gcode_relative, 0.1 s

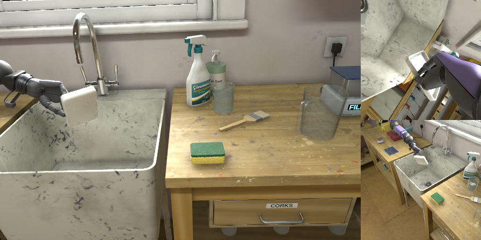R 471 -62 109, 62 -69 -38, 66 71 -22, 0, tips 19 46 122, 23 59 122, 5 53 125, -12 48 118, -27 49 106. Base. Camera 850 -842 488, -2 88 -47, 100 0 -4

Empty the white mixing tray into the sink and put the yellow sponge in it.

G91 G1 X0.3 Y-0.5 Z5.5 A-5.1 B-1.8 C2.0 S0.0
